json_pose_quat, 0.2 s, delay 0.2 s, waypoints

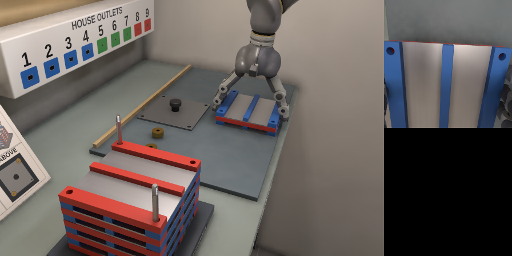R 592 -240 52, 3 1 -100, 97 25 3, 152, tips 0 -95 174, 30 85 179, 0 84 178, -30 85 179. Base. Camera 270 530 462, 47 -72 -51, -82 -57 4
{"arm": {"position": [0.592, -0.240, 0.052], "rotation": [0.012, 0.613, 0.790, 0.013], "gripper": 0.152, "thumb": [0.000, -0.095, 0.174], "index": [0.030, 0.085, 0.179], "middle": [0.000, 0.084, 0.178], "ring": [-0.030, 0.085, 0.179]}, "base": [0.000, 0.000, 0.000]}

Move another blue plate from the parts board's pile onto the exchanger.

{"arm": {"position": [0.593, -0.235, 0.066], "rotation": [0.012, 0.608, 0.794, 0.016], "gripper": 0.141, "thumb": [0.000, -0.054, 0.185], "index": [0.030, 0.065, 0.182], "middle": [0.000, 0.058, 0.181], "ring": [-0.030, 0.060, 0.182]}, "base": [0.000, 0.000, 0.001]}
